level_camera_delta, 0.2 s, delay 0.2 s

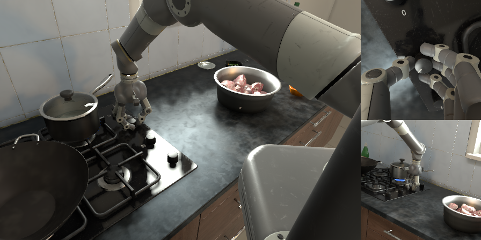R -158 556 760, 0 100 -1, -95 0 -31, 27, tips 0 -21 175, 30 7 172, 0 29 178, -30 7 172. Camera 586, 2 58 81, 100 -4 0

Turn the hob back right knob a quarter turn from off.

R496499498501558500485t500525488i500499500m500473492r500499500
